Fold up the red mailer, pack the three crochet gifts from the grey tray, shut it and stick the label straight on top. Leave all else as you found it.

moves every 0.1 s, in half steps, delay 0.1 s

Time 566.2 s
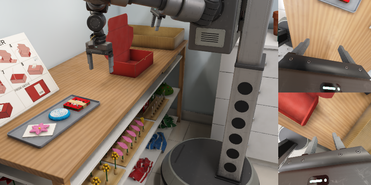C526 R521584643479597510459482590051e567494681 L452606522501600500410501543096e464513470

R502494504502488496500 L441506402
R500498502502494498500 L439506396
R500500500 L436512386
L431520377e522518443
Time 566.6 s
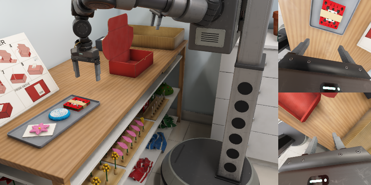C526 R521583643481598509452483586051e569493682 L440607502501600500410501543096e468514455

L425528367e519520454
L423530365e514532462
L435528380
L450524405
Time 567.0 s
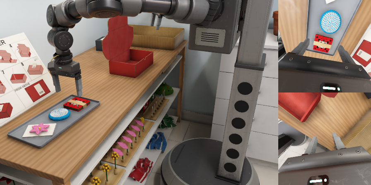C526 R521583643482598509452483586051e569493682 L425613475501600500410501543096e472519445

L468514445
hold
hold
hold
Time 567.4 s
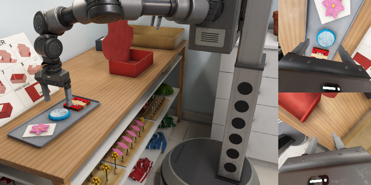C526 R521583643482598509452483586051e569493682 L420615465501600500410501543096e472523444

hold
L500500500
hold
R498500502 L498500502
hold
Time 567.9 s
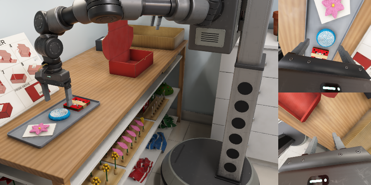C526 R521583643482598509452483586051e569493682 L420615465501600500410501543096e472523444

hold
hold
L496526498e496520502
L492550497e492542505
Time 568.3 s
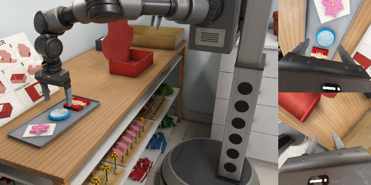C526 R521583644482598509452483586051e569493682 L420615466501600500410501543096e472523445

L492560497
L496552498
L500538500
L502522502
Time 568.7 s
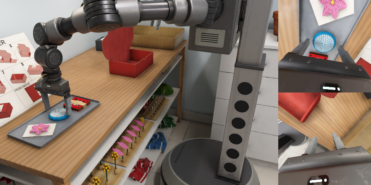C526 R521583643482598509452483586051e569493682 L418626465501600500410501543096e470530447

L500510502
L500506500
hold
L500500500
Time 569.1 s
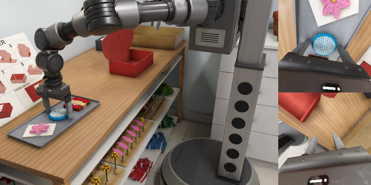C526 R521583644482598509452483586051e569493682 L418629465501600500410501543096e470532447

L500498500500500500472
hold
hold
hold
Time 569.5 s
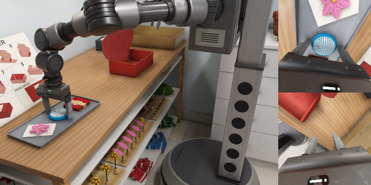C526 R521583644482598509452483586051e569494682 L418629465501600500410501543091e470532447

hold
hold
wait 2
L500482500
L502462504
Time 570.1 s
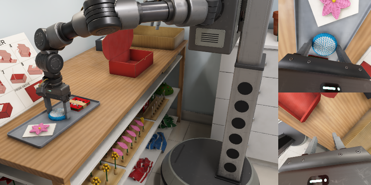C526 R521583644482598509452483586051e569494682 L418629465501600500410501543078e470532447

L510438519
L522426536
L534434557
L544450576500500500500
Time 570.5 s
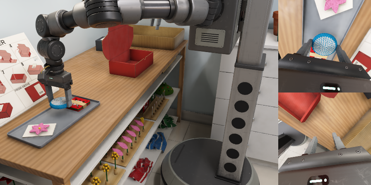C526 R521583643482598509452483586051e569494682 L421616470500600500410500543078e471527445

L556464595
L564470608e490474523
L566476614e484462540
L569482615e479466552
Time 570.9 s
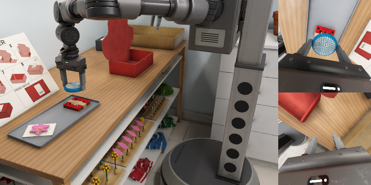C526 R521583643482598509452483586051e569493682 L432609490500600499410500543078e471522446

L566488608e478480557
L561490602
L559492598
L561494598e480480575
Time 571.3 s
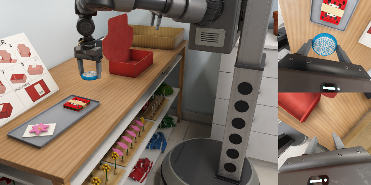C526 R521583644482598509452483586051e569493682 L445606511500600499410500543078e467517457

L561496600e483468582
L561494602e484474592
L561494604e486488596
L562494606e489496600
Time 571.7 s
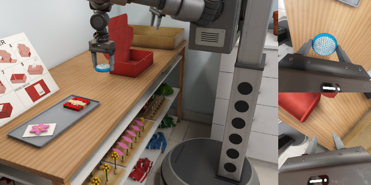C526 R521583644482598509452483586051e569493682 L458605532500600499410500543078e463512474

L562494608e495494607
L562494610e502492612
L562496610e508496614
L558496610e514500613
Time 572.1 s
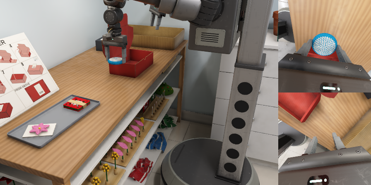C526 R521583644482598509452483586051e569493682 L470604554500600499410500543078e462511496

L554500613e522504616
L553504617e531508619
L551508621e539512619
L551508623e547514618
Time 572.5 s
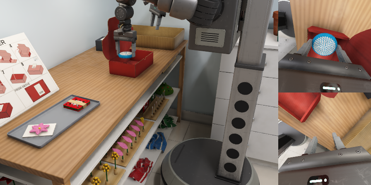C526 R521583644482598509452483586051e569493682 L481604577500600499410501543078e466511520

L547510618e552516609
L544510608e555516599
L534510591e553514583
L525508568
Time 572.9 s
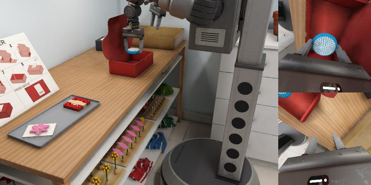C526 R521583644482598509452483586051e569493682 L491606601501600499410501543078e477515543

L514504537
hold
hold
L498500498
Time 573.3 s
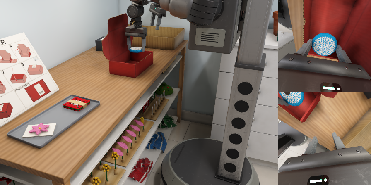C526 R521583644482598509452483586051e569493682 L494607608500600500410500543078e483516552

hold
L500512500
L500532500
L498552500
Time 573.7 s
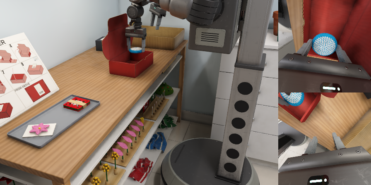C526 R521583644482598509452483586051e569493682 L493609608500600500410500543078e483517551

L498566500
L500572500
L500568500
L500554500
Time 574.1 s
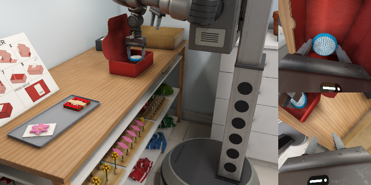C526 R521583644482598509452483586051e569493682 L493622608501600499410501543078e483526553

L502534500
L500516500
L500508498
L500504498500500500512
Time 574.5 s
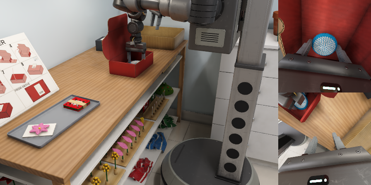C526 R521583644482598509452483586051e569493682 L493629608500600500410500543078e483532554

hold
hold
L500500500
hold
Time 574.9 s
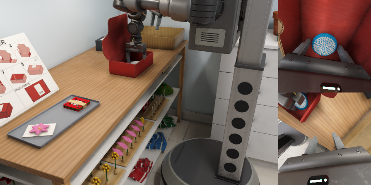C526 R521583644482598509452483586051e569493682 L493629608500600500410500543090e483532554

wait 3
L500482500
L500464500
L500446500e500458496
L502434496e499446492
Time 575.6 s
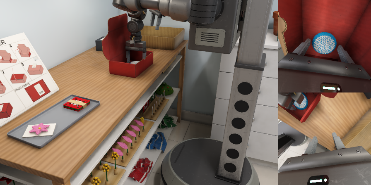C526 R521583644482598509452483586051e569493682 L493626608500600500410500543090e483530554

L500410478
L497398456500500500509
L483424431
L464464409
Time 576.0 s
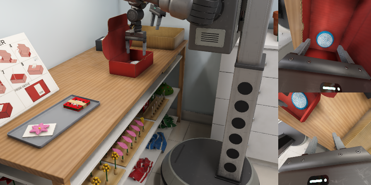C526 R521583644482598509452483586051e569493682 L493609604500600500410500543090e480517548

L445492385e440484392
L433498366e440486372
L426498351e446486355
L427498345
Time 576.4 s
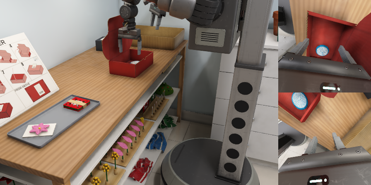C526 R521583644482598509452483586051e569493682 L483604582500600500410500543099e469512527

L428496349
L430500357
L434504368498502500500e496498368
L434506374
